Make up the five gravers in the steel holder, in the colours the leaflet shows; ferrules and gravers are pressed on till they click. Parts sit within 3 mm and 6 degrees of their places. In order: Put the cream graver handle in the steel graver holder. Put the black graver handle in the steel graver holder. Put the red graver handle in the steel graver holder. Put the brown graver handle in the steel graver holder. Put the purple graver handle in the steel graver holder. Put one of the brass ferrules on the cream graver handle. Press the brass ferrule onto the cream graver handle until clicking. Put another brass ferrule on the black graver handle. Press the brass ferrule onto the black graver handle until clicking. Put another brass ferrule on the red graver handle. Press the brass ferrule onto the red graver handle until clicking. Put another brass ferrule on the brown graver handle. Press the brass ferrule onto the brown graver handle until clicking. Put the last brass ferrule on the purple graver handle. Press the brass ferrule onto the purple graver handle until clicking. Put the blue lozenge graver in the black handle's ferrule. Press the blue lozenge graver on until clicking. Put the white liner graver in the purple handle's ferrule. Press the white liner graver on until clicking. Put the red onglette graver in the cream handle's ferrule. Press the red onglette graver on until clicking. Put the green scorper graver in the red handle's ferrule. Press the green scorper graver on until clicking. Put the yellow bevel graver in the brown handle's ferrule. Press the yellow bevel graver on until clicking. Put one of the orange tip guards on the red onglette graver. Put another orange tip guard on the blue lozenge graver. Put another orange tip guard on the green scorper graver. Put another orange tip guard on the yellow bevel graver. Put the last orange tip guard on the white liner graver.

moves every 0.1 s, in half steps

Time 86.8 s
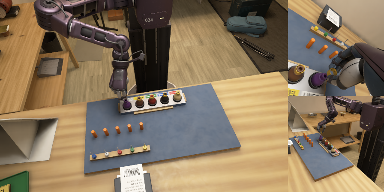C554 R473646360500600497481497402010t513527604i521550606m506550605r492536547l482535543e415580402

R502520500
R502524500
R502522500
R502516500
R502510502
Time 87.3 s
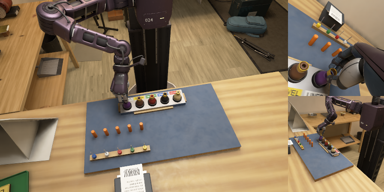C554 R473652360500600497481497402010t513527604i521550606m506550605r492536547l482535543e416583401

R502506502
Rt502512496i498492497r499501499
hold
hold
R502502502
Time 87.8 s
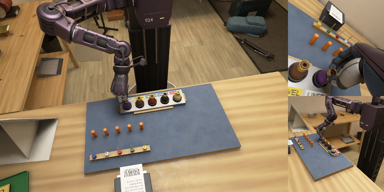C554 R473653360500600497481497402010t513527604i520550605m506550605r491536547l482535543e416584400

R502508502
R502510500
R502508500
hold
hold
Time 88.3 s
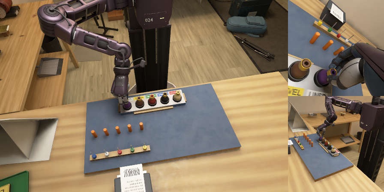C554 R473655360500600497481497402010t513527604i520550605m506550605r491536547l482535543e416585400

hold
Rt501506499i499496499m500497499
R502496502t500501500i500499500m500499500
Rt500498500i500502500m500502500
R502494502t500497500i500503500m500503500
